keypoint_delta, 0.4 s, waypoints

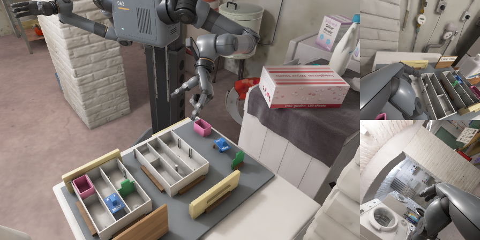R -708 313 1223, 4 -7 -100, -100 -5 -4, 96, tips 17 -13 122, 29 106 124, 6 107 125, -18 107 121. L 15 460 652, -68 66 -32, -57 -19 80, 71, tips 17 13 122, 29 -105 124, 6 -44 75, -13 -40 67. Base. Camera 646, 0 62 78, 100 0 0

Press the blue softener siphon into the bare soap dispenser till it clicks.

R500500500 L509500499499501503505502497t500500500i500499500m500500500r500500500 B500500500
